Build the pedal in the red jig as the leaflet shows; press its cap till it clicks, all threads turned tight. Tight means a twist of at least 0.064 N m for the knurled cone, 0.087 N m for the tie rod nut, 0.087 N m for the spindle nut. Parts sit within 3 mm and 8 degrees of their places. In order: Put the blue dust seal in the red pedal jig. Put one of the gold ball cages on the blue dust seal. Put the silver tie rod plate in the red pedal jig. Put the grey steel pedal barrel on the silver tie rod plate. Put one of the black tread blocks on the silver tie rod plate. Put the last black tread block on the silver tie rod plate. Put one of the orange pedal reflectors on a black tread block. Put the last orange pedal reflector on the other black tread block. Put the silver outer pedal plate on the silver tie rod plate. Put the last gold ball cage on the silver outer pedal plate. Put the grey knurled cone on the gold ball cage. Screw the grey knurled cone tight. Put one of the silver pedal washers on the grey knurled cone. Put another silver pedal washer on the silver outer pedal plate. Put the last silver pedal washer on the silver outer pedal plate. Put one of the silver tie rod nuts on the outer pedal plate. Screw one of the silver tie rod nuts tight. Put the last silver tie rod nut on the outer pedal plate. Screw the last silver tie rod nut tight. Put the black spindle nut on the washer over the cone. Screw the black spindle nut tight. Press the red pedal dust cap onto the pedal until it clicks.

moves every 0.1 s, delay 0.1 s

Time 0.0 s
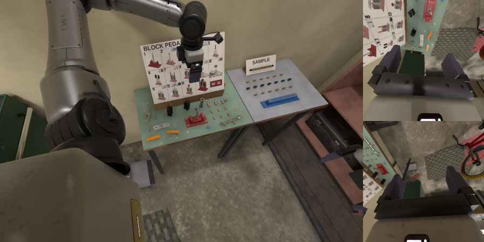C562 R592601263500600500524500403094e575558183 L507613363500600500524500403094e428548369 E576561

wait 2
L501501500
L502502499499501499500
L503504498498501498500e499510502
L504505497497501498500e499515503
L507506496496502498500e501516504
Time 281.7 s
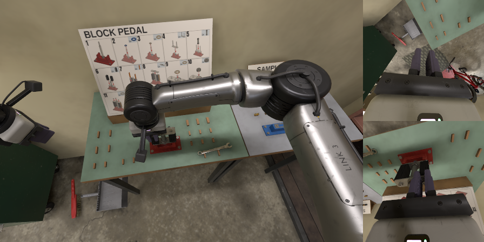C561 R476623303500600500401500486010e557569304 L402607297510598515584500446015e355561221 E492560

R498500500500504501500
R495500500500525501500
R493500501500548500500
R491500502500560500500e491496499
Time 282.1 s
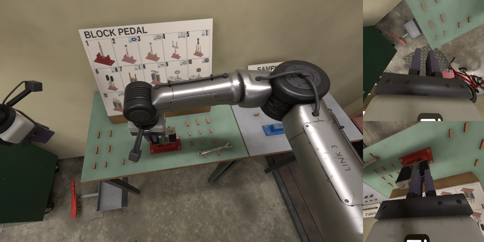C561 R475623303500600500400500509010e556570304 L402607297510598515584500446015e355561221 E492560

R491500504500562500500 Le500499500
R493500505500562500500e494500500
R493500507500563500500e495502500 Le500495500
R495500507500563500500e497502500
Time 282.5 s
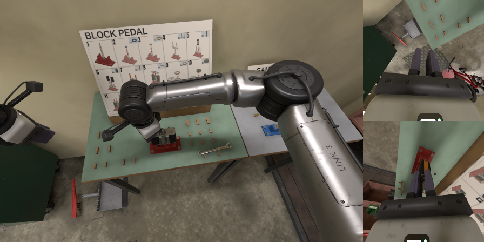C561 R472625305500600499445501583010e553570304 L402609297510598515584500446015e355562221 E492560

R497500508501562500500e498499500 Le500503499
R498500508501562501500e499499500
R501499508500562501500e503498500
R503499507500562501500
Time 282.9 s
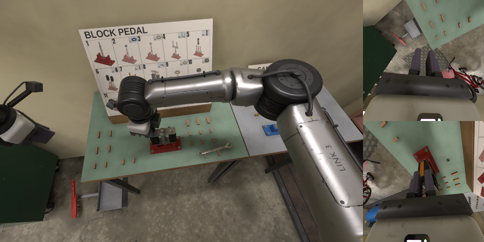C561 R472624308500600500531500595010e552569304 L402607297510598515584500446015e355561221 E492560

R504499506500562500500
R505499505500562500500
R505499503500558500506e506495500
R503499502500537500500
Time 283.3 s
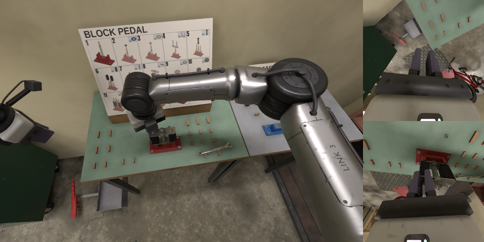C561 R474623311500600500593500536010e554568304 L402607297510598515584500446015e355560221 E492560

R500499500500515500500
R499499500
R499500500500496500500
R498501499500474500500
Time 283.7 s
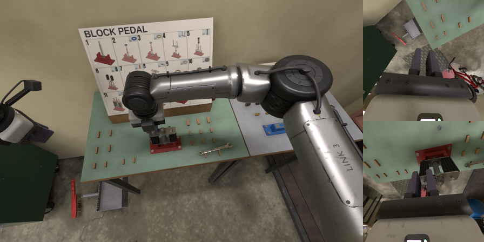C561 R474623311500600500599500514016e555566304 L402606297509598515584500446015e355560221 E492560

R495500497500452500500
R493500496500440500500e493502500
R493500495500438500500e494500500 Le500499500
R495500494500438500500e496500500
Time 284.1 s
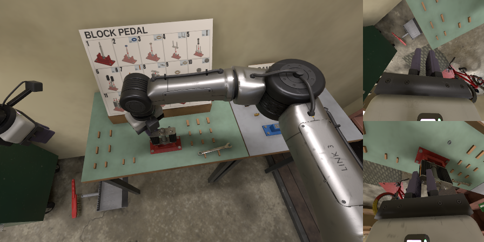C561 R472624310500600500569500573016e554570304 L402608297509598515584500446015e355562221 E492560

R498501492500438500500e498503500 Le500505500
R500498492500438500500e500500500
R501502492500438500500e502503500
R502498493500438500500e502499500
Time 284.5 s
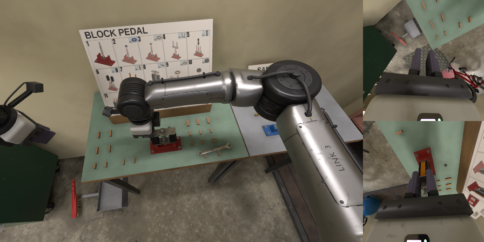C561 R471624307500600500486500599016e552569304 L402608297510598515584500446015e355562221 E492560

R504501493500437500500e504501500
R506500495500438500500e506500501 Le500497499
R507500496500438500500e508502501
R507499498500438500500e508500501 Le500496500
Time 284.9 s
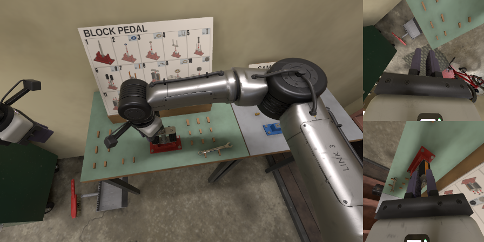C561 R473623304500600500414500551016e554569304 L402607297510598515584500446015e355561221 E492560

R507502499500442500492e507500500
R505501499500462500500
hold
hold
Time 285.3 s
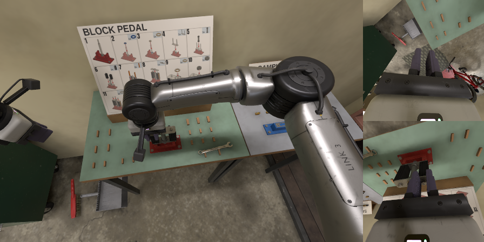C561 R475621303500600500401500486016e556567304 L402605297510598515584500446015e355560221 E492560

hold
hold
R498500500500504501500
R496500500500525501500
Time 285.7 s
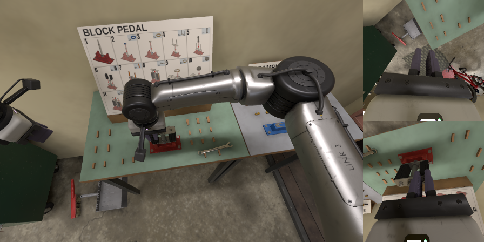C561 R476621303501600500401501487010e556567304 L402606297510598515584500446015e355560221 E492560

R493500501500547500500
R491500502500559500500
R491500504500562500500e492498500
R492500505500563501500e494497499
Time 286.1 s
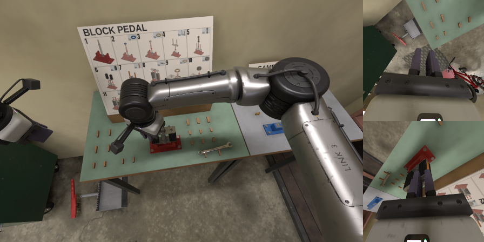C561 R473622304500600500414501551009e555568304 L402606297510598515584500446015e355560221 E492560

R494500506500562501500e495498500
R496500507500562500500e497502500
R497500508500562500500e497498500 Le500498500
R499500508500562500500e498499500
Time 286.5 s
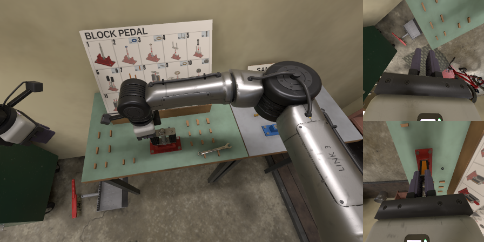C561 R472624307500600499487501599010e553570304 L402608297509598515584500446015e355561221 E492560

R501500508501562500500e500499500
R502500507501562500500e504497500
R504500506500562500500e504497500
R505500505500562501500
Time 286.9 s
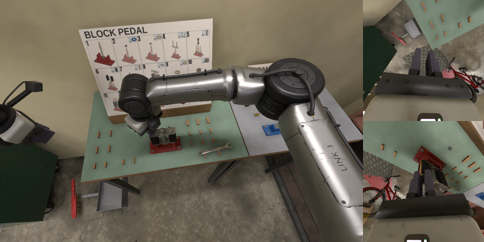C561 R472623310500600500569500572010e553568304 L402607297510598515584500446015e355560221 E492560

R505500503500558501506
R503500502500537500500
R500500501500515500500
R499500500
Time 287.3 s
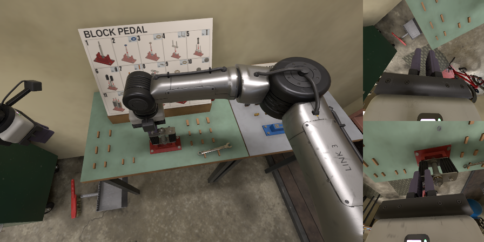C561 R475623311500600500599500514010e555567304 L402607297510598515584500446015e355560221 E492560

hold
hold
hold
hold
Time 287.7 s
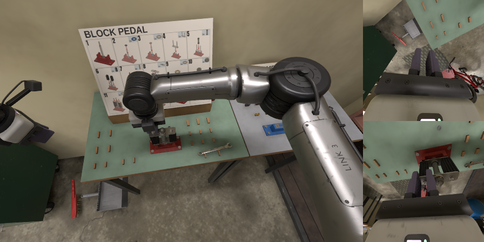C561 R474623311500600500599500514016e555567304 L402607297510598515584500446015e355560221 E492560

hold
R497500499500475500500
R494500498500450500500e494499500
R493500496500438500500e493499500 Le500500500
R494500494500438500500e496499499
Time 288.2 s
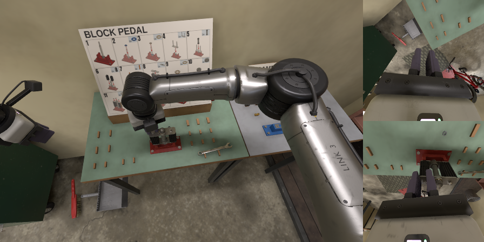C561 R473624310500600500589500546016e554569304 L402608297510598515584500446015e355561221 E492560

R496502492500438500500e497504500 Le500504499
R498498492500438500500e497501500
R498499493500437500500e499499500
R500501494500438500500
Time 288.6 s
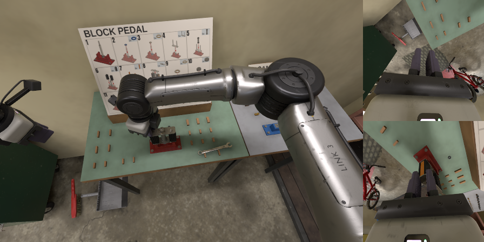C561 R471623308500600500519500598016e552568304 L402607297510598515584500446015e355560221 E492560

R503500492500438500500
R505500492500438500500
R506500495500438500500e506501501
R506500497500438500500e507498500 Le500502501
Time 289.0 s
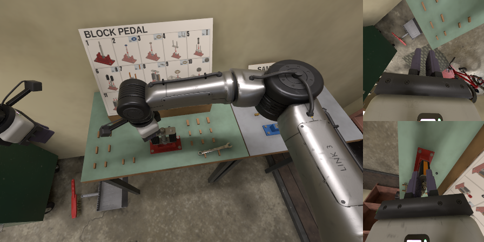C561 R472623305500600500435500576016e553569304 L402607297510598515584500446015e355560221 E492560

R507500498500438501500e506497500
R508501498500441500492 Le500506500
R505498499500462500500e505501501
R501499501e502502500 Le500494500
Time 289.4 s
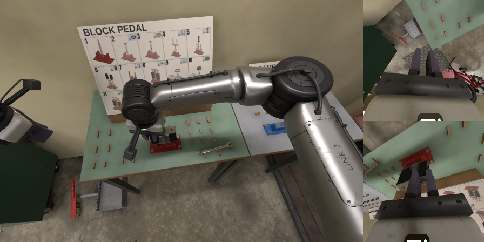C561 R475622303500600500400500499015e556567304 L402606297510598515584500446015e355561221 E492560

hold
hold
hold
R498500500500504500500
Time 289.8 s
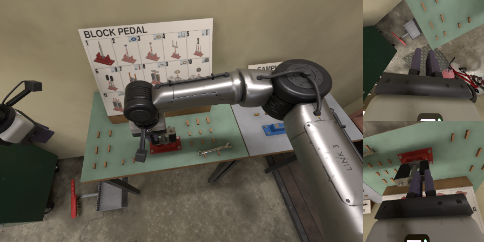C561 R476623304500600500401500486010e557569304 L402607297510598515584500446015e355561221 E492560

R495500500500525500500
R492501500500548501500
R491501502500560501500e494500500
R491500503500562500500e492498499 Le500499500
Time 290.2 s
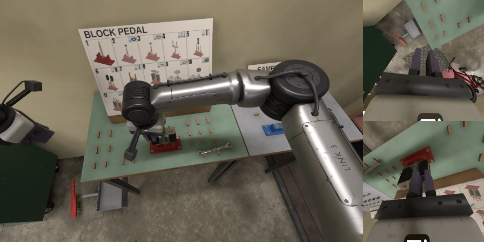C561 R474623304500600500402500520009e555569304 L402607297510598515584500446015e355561221 E492560

R492501505500563500500e492497499
R493500506500563501500
R495500507500562501500
R496500508500562501500
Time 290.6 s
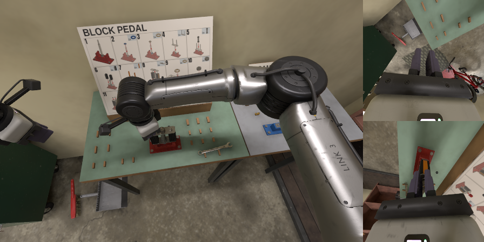C561 R472621305501600500455500589009e553567304 L402606297510598515584500446015e355560221 E492560

R498500508500563501500e499498501
R499500508500563501500e501496500
R501500508500563500500
R503500507500562500500
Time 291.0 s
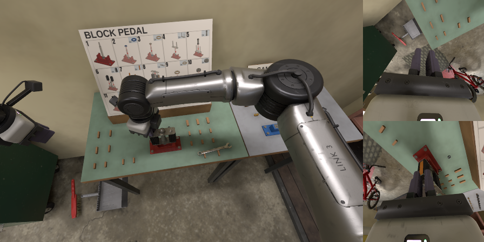C561 R472624309500600500541500591010e553568304 L403607298510598515584500446015e355560221 E492560

R505500505501562500500
R505500504501558500506e507495500
R503500502501537501500e505495500
R500500501500515501500
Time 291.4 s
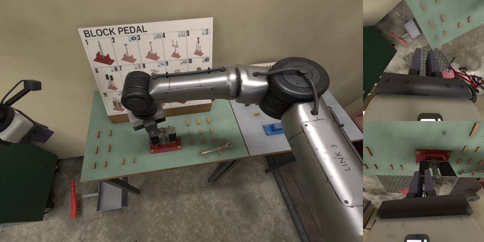C561 R474623311501600500596500527009e555567304 L402606297510598515584500446015e355560221 E492560

hold
R499500500500496500500
R498500499501474500500
R495500497500452500500
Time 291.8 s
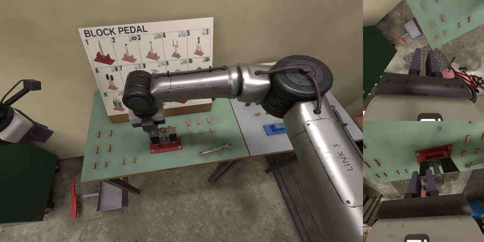C561 R474622311500600500599500515016e555566304 L402606297509598515584500446015e355560221 E492560

R493500496500440500500e492502500
R493499495500438500500e494499500 Le500498500
R495499494501438500500e496499500
R498501492500438500500e498503500 Le500504500
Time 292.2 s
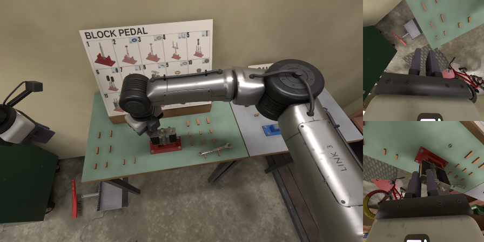C561 R472624309500600500560500580016e553568304 L402608298509598515584500446015e355561221 E492560

R499499492500438500500
R501502493500438500500
R503498492500438500500e503498500
R504501493500438500500e504498501
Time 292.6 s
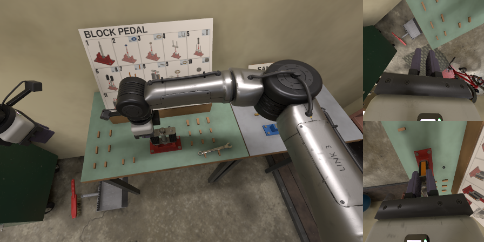C561 R471623306500600500475500597016e553569304 L402607297509598515584500446015e355561221 E492560

R506500495500438500500e505499500 Le500500501
R506499496500437500500e507501501
R508502497500437500500e507503500 Le500504500
R507499498500442500492e506498500
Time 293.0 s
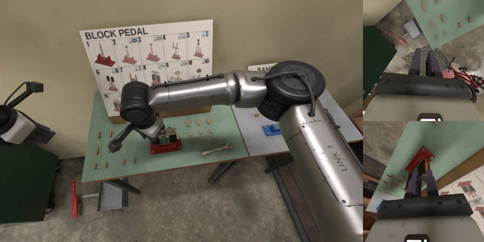C561 R473625304500600500409500541016e555570304 L402609297510598515584500446015e355562221 E492560

R505501500500463500500 Le500502499
hold
R500499501500498500500
hold
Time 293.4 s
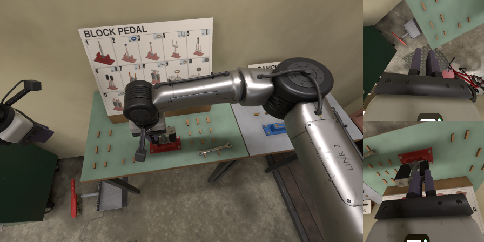C561 R476623303500600500401500486010e557568304 L402607297510598515584500446015e355560221 E492560

hold
R498501500500504501500
R495501500500525500500
R492501501500548500500
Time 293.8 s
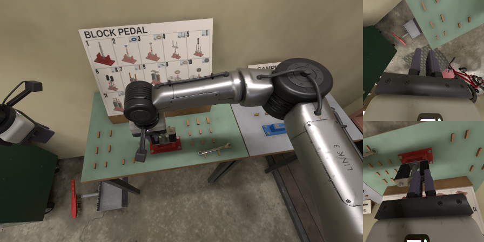C561 R476623303500600500401500488009e557568304 L402607297510598515584500446015e355561221 E492560

R491501502500560500500
R492501503500562501500
R493501505500563501500
R494501506500563500500e494497499
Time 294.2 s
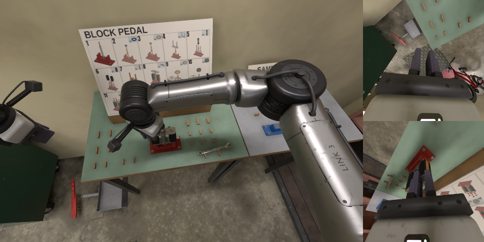C561 R473623304500600500420500560009e554569304 L402607297509598515584500446015e355561221 E492560

R495501507500562500500 Le500500500
R497501508500562500500
R499501508500562501500
R501500508500562500500
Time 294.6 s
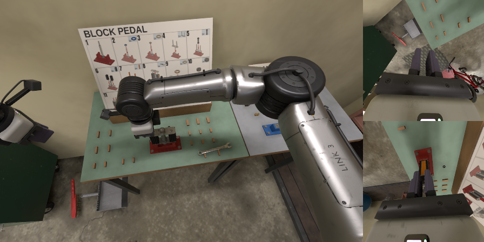C561 R471623307500600500498500600009e552567304 L402607298510598515584500446015e355560221 E492560

R503500507500562500500
R504500506501562500500
R505500505501562500500
R505500503500558501506e507496500
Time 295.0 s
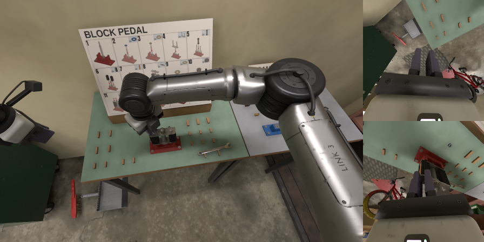C561 R473623310500600500576500564009e553568304 L402607297510598515584500446015e355560221 E492560

R503500502500538501500e505495500
hold
R499500500
hold
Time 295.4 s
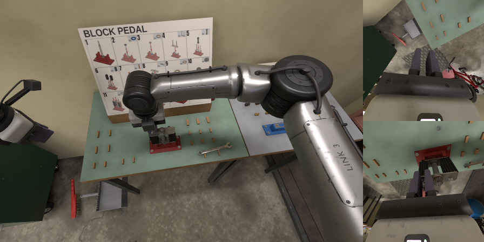C561 R474623311500600500599500514012e555567304 L402607297510598515584500446015e355560221 E492560

hold
R500500500500496500500
R497500499500475500500
R494500497500452500500
